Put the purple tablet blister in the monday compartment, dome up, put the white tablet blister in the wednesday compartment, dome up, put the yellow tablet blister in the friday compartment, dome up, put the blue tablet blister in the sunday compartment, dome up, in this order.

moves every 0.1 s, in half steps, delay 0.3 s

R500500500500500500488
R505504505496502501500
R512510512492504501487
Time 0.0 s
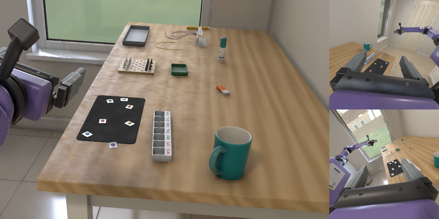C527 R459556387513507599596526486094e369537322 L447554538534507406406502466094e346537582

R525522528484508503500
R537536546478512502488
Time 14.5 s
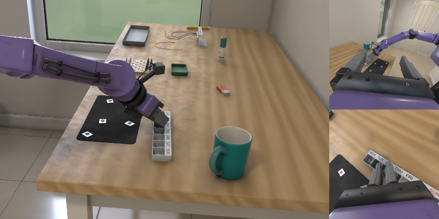C527 R505622468551572547568500427014e419551390 L447554538534507406406502466094e346537582

R445484512498546502506e475404567
R439492513498550502500
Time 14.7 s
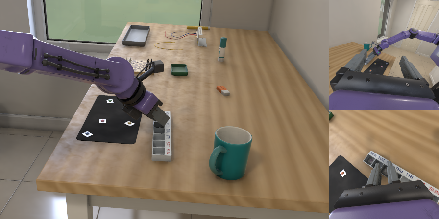C527 R504621468552572546566500425021e419548390 L447554538534507406406502466094e346537582

R441498513498550502506
R445506512498550502500
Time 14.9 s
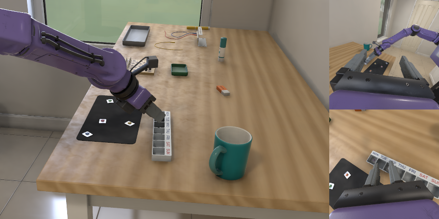C527 R501619470556573539557500418027e418539395 L447554538534507406406502466094e346537582

R451510509498548502500
R465512506498542502500
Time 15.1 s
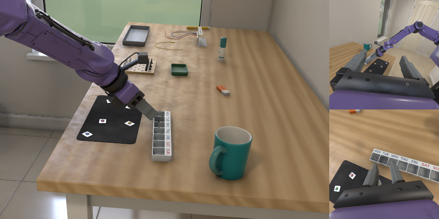C527 R496618471561573531545500410033e416532400 L447554538534507406406502466094e346537582

R478512504498532502500
R490508502498520502500
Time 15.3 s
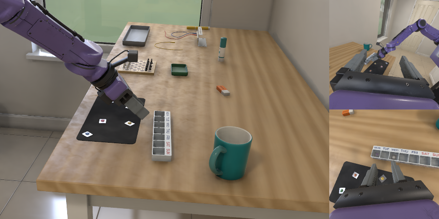C527 R491618472564573521531500405039e413529406 L447554538534507406406502466094e346537582

hold
hold
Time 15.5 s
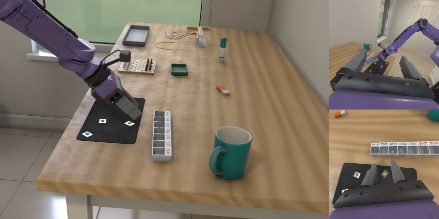C527 R487619472566574512518500402039e412528410 L447554538534507406406502466094e346537582

hold
R500510500500500500490
